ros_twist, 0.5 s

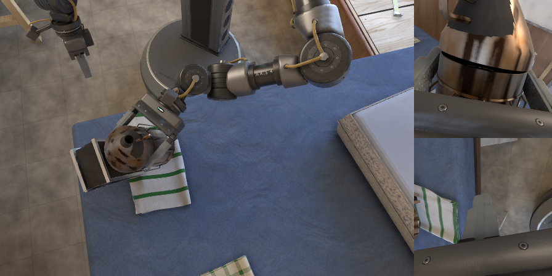R 532 -35 92, 31 28 -91, -47 -79 -41, 0. L 668 233 178, 97 -18 -16, -18 -98 0, 98. Camera 772 462 803, -32 -14 -94, -49 87 4

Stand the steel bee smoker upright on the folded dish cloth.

right_twist: {linear: {x: 0.000, y: 0.000, z: 0.000}, angular: {x: 0.00, y: 0.00, z: 0.00}}
right_gripper: {position: 0.000}
left_twist: {linear: {x: -0.068, y: 0.012, z: -0.027}, angular: {x: 0.00, y: -0.01, z: 0.00}}
left_gripper: {position: 0.089}
